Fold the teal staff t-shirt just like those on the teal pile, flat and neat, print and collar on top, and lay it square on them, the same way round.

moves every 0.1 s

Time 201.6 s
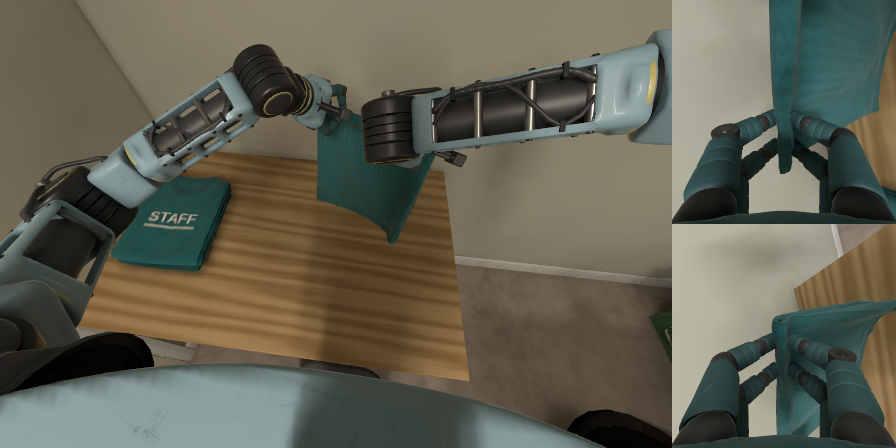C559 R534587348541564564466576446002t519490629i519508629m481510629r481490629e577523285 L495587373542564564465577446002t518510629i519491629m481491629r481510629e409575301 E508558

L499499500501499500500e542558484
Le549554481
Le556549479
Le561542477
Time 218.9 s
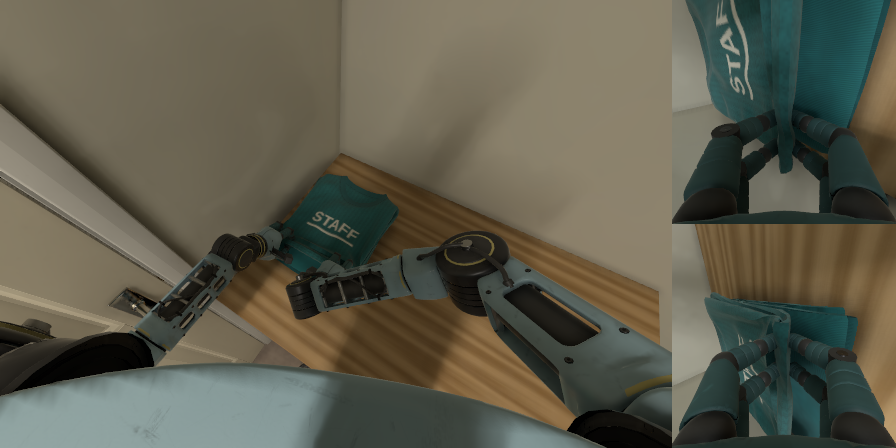C559 R499671317534575556461566436002t519490629i519509629m481510630r481491629e545588282 L459671342534575556461566436002t518510629i519491629m481492629r481510629e408611244 E508558

R493510486498500501500 L493510486498500501500
R494510487e497510491 L494509487498500501500
R494509488499500501500e498511490 L495508488
R495507489499500501500e499511491 L495507489499500501500
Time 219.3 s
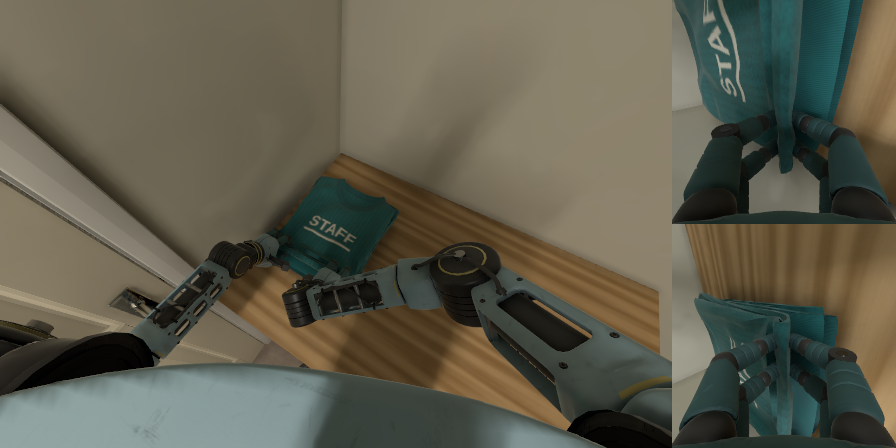C559 R497674313534577555460564435002t519490629i519509629m481510630r481491629e543591279 L457674338533577555460564434002t518510629i519491629m481492629r481510629e407611242 E508558

R496506491499500501500e499508493 L495506491499500501500
R497505491 L496505492
R498503494 L497504494499500501500
Ri500472482
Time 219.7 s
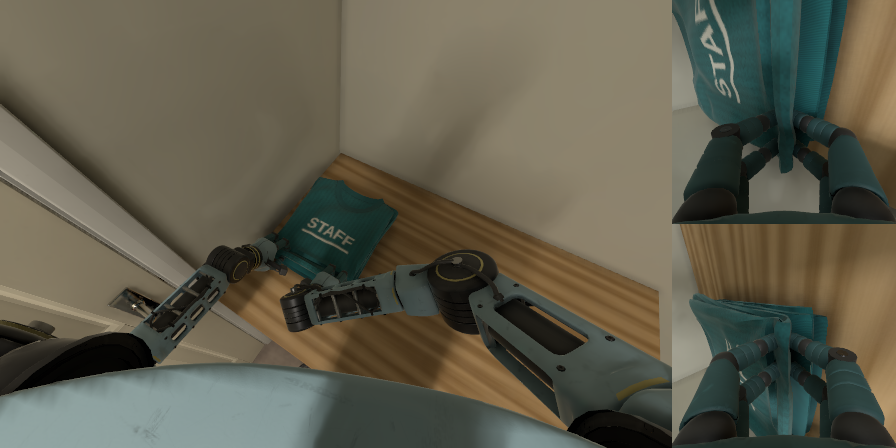C559 R496676312533577554460564434003t519490629i519509629m481511630r481491629e542593277 L455676336533577554460563434002t518510629i519491629m481492629r481510629e406610240 E508558

hold
R500501498
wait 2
R500500497499500501500 L500500498
R499500497t500516492i500474484m500472483r500526484 L499499497499500500500t500484492i500525485m500525485r500473485
R499500497498500501500t500514494i500477487m500475486r500523487 Lt500486494i500522488m500521488r500477488
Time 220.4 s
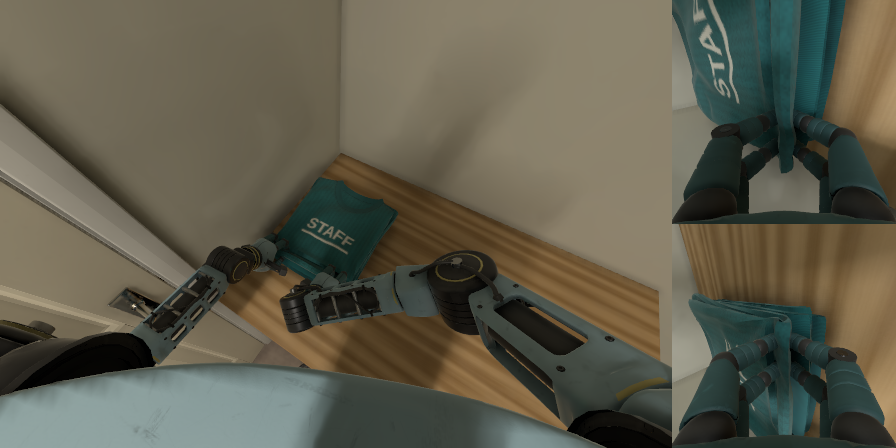C559 R495676311533577554459563434003t519490629i519509629m481511630r481491629e542594277 L455676336533577554460563434002t518510629i519491629m481492629r481510629e405610240 E508558

R499500496t500513494i500478488m500477487r500522488 L499499497499500501500t501488495i500520490m500519490r500479489
R499500496t500509496i500484492m500482491r500516492 L499500497499500501500t501492496i500514493m500514493r500485492
R499500496499499501500t500499500i500498498m500496498r500502499 L499499496t500501500i500501499m500501499r500497498
R499499496t500493502i500507501m500506501r500493502 L499499496499500501500t500507502i500492502m500492502r500506501
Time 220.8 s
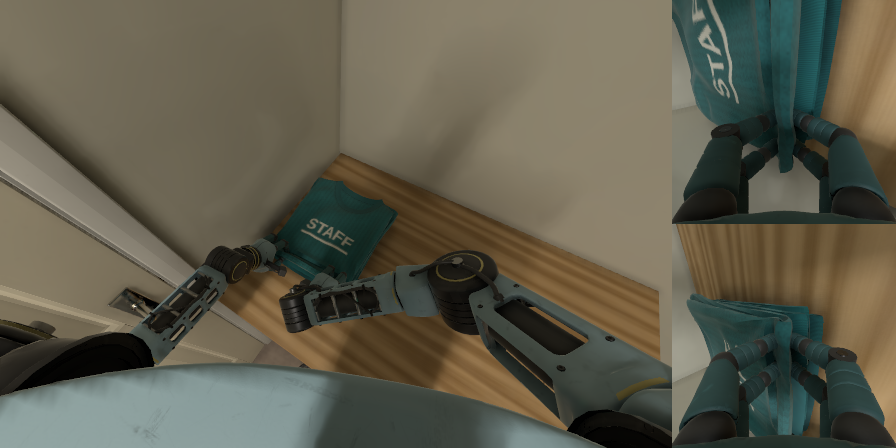C559 R495676311533578553459562433005t519489629i519510630m481511630r481490629e542594277 L455676335532578553459562433005t519511629i519491629m481491629r481511630e405610240 E508558

R499499496499500501500t500490502i500511501m500510501r500489502 L499499497499500501500t500509502i500489502m500489502r500509501
R499499497499500501500t500490502i500511501m500511501r500488502 L499499497t500510501i500488501m500488502r500510501
R500499497t500490502i500512501m500512501r500488501 L499499497499500501500t500511501i500490501m500489501r500511501
R500499498499500501500t500495500i500506500m500508500r500494500 Lt500511501i500494500m500494500r500511501
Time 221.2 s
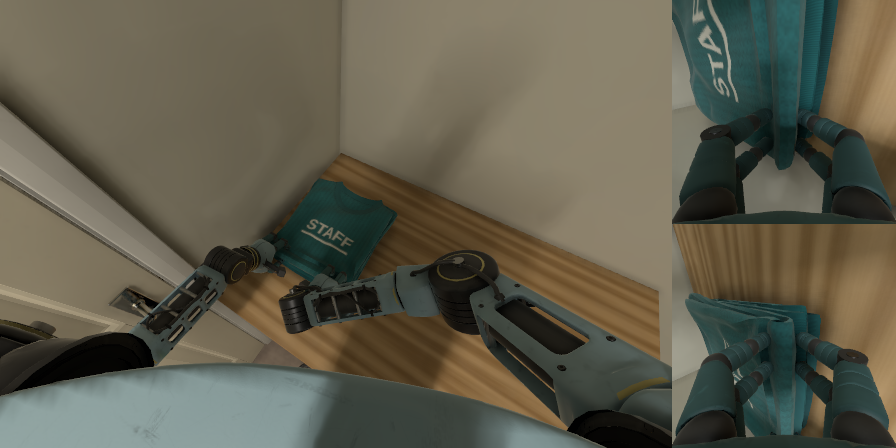C559 R494676310532579553459561433025t519479631i519520631m481520631r481480631e543594278 L454676335532579553459562433022t519518631i519480631m481480631r481518631e405609240 E508558

R500499497t500499500i500502500m500502500r500498500 L500499497499500501500t500509501i500498500m500498500r500507501
R498499495498500501500r500501500 L499499495498500501500r500501500
R497499492497500502500r500501500 L497499493497500502500t500503500r500498500
R495499490496500502500 L495499491496500502500t500495498i500506498m500506498r500493498
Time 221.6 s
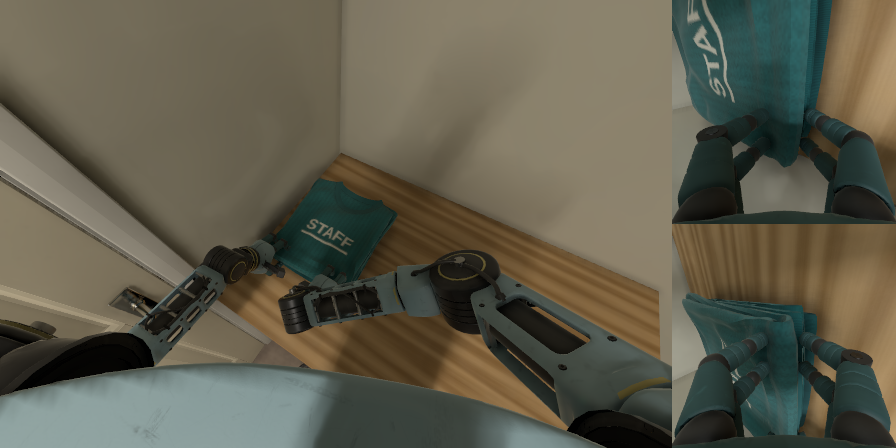C559 R494675309531580551458560432031t519476631i519524631m481524631r481476631e543594277 L453676333531580551458559431036t519529632i519476631m481477631r481525631e404609239 E508558

R495499490495500503500 L495499490496500503500t500488497i500514496m500514496r500486496
R495499490495500503500 L495499489495500503500t500498499i500503499m500503499r500496499
R495499490495500503500 L495498490496500503500t500500501i500495501m500495501r500503501
R495499490496500502500 L495499490495500503500r500507502
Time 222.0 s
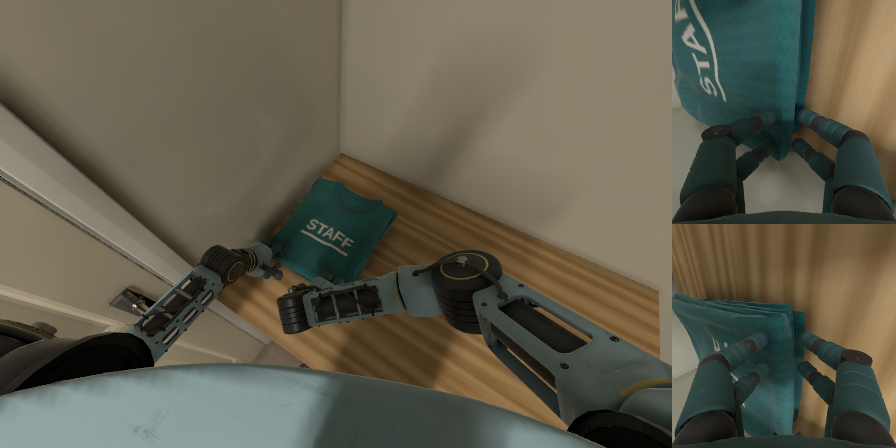C559 R492675306528584547456555429031t519476631i519524631m481524631r481476631e544594278 L452675330528584547456555429025t519523630i519482629m481482629r481518630e403608239 E508558

R495500490496500502500t500499500i500501500m500501500r500499500 L495499490496500503500t500501501r500506501
R495499490496500503500 L495499490496500502500m500497501
R495499490496500503500 L495499490496500502500
R495499490495500503500 L495499490495500502500
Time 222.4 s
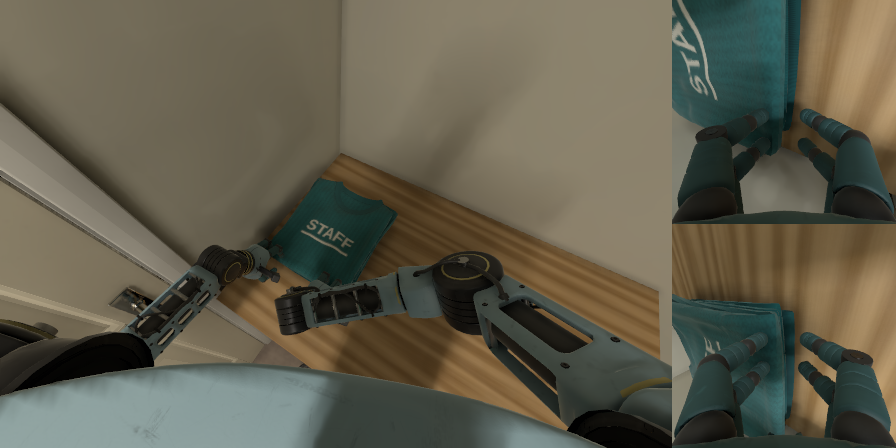C559 R490675303526587543455550426032t519476631i519524631m481524631r481475631e544594277 L450675327526586543455550426031t519524631i519477631m481476631r481524631e402607238 E508558

R495499489495500503500 L495499490495500503500t500501500i500499500m500499500
R495499490495500503500 L495499490495500503500
R495499490496500503500 L495499490496500503500
R495499490496500503500 L496499490496500503500
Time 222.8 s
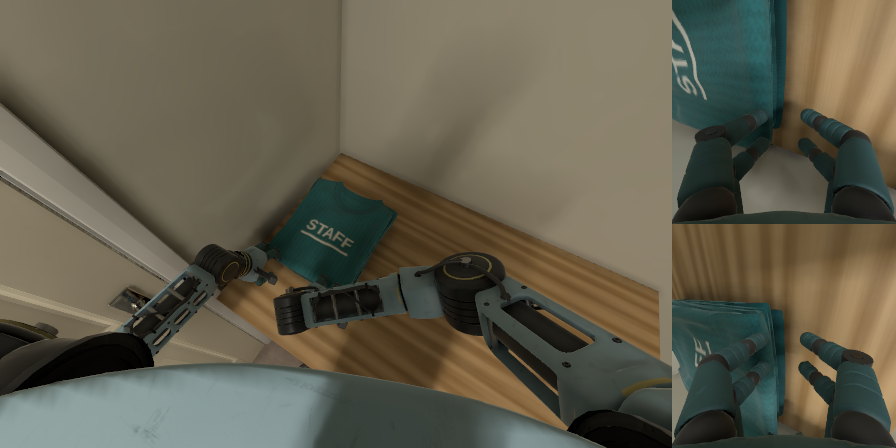C559 R488675300523589539453545424033t519475631i519524631m481524631r481475631e545594277 L448675325524589539454546424033t519525631i519476631m481475631r481524631e400607238 E508558

R496499489496500503500t500497500i500503500m500503500r500497500 L496498489496500503500t500503500i500496500m500497500r500503500
R496496489495500503500 L496495489495500503500
R497493489494500503500t500495500i500505500m500505500r500495500 L496492488494500504500t500505500i500494500m500495500r500506500
R497490489493500504500i500504500m500504500r500496500 L496490488493500504500
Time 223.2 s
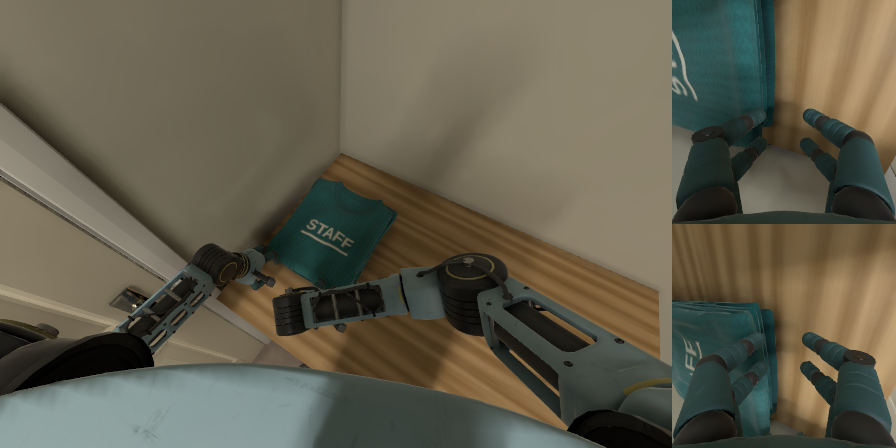C559 R486674297520592534452539422038t519472631i519527631m481527631r481473631e546595277 L446674321520592534452539422039t519528631i519472631m481473631r481527631e399606237 E508558

R497489488493500504500t500495500i500505500m500505500r500495500 L497489488492500505500t500505500i500495500m500494500r500506500
R497488488493500505500t500496500i500505500m500505500r500496500 L497489488492500504500
R498488489493500504500t500496500i500505500m500505500r500495500 L497488489493500504500t500504500i500496500m500496500r500504500
R501485491r500497500 L500488491495500503500
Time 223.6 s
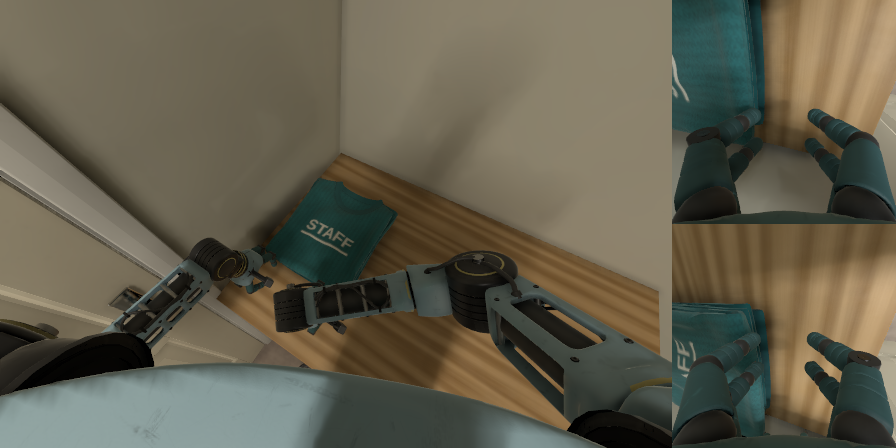C559 R485671293516595526450531419049t519467631i519532631m481532631r481468631e549594278 L445671317516595526451531419049t519533631i519468631m481467631r481533631e398605238 E508558

R505482493497500502500t500497500i500504500m500504500r500496500 L503487494497500502500t500503500i500496500m500497500r500503500
R512477494498500501500 L507485495498499501500m500497500r500503500
R517474494t500496500i500504500m500504500r500496500 L509483496t500504500i500496500m500495500r500504500e504502500
R524471493 L511480495499499500500
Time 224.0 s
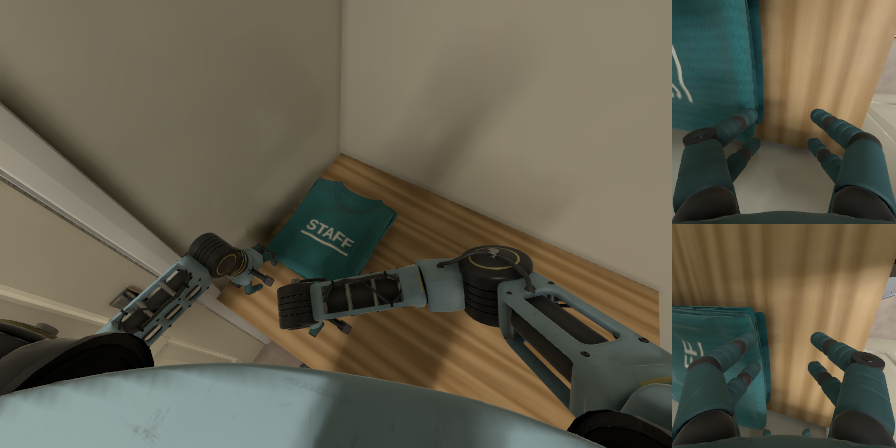C559 R487665291514596524450527418055t519464631i519536631m481536631r481464631e554592280 L446667316514596523451527417055t519536631i519464631m481464631r481536631e398605238 E508558

R529470492499500500500t500495500i500505500m500505500r500495500 L512478495499499500500t500505500i500495500m500495500r500505500
R536470491 L513477494
R541471490t500495500i500505500m500505500r500495500 L513476494499498500500t500505500i500495500m500495500r500505500
R548474490499500499500r500496500 L514475494t500503500
